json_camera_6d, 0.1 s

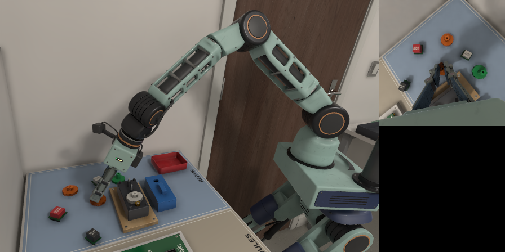R -249 180 693, -53 79 32, -5 -41 91, 14. Camera 504, 11 -91 -40
{"arm": {"position": [-0.249, 0.180, 0.693], "rotation": [-0.847, -0.467, -0.256, -0.053, -0.406, 0.912], "gripper": 0.014}}

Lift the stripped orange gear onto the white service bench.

{"arm": {"position": [-0.249, 0.183, 0.694], "rotation": [-0.847, -0.464, -0.260, -0.056, -0.408, 0.911], "gripper": 0.032}}
